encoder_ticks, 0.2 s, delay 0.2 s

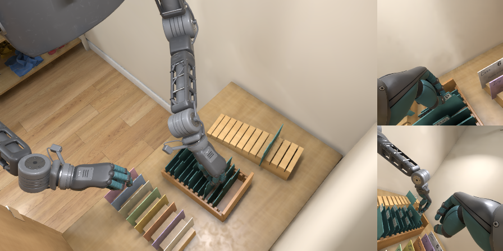R joints -41 18 5 127 76 -41 -68, 332 -177 300, 36 35 -86, 61 61 50, 10, tips 15 34 124, 24 59 125, 6 59 126, -10 40 66. L joints 6 11 -45 90 -20 -59 60, 468 28 166, 8 -7 -99, -99 -8 -7, 0, tips 15 -41 124, 24 -54 125, 7 -54 125, -10 -42 56. Torso joints 748. Base. Camera 693 -222 1063, -40 33 -86, 71 70 -7
1580,2257,2109,3497,2918,1580,1269,10,15,34,124,24,59,125,6,59,126,-10,40,66,2114,2172,1533,3074,1815,1382,2734,0,15,-41,124,24,-54,125,7,-54,125,-10,-42,56,748,0,0,2048

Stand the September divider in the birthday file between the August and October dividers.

1580,2257,2109,3497,2919,1580,1268,9,15,35,124,24,59,125,6,58,125,-10,40,67,2149,2120,1497,2951,1754,1382,2765,0,16,-51,120,23,-50,123,6,-48,122,-10,-42,56,748,0,0,2048
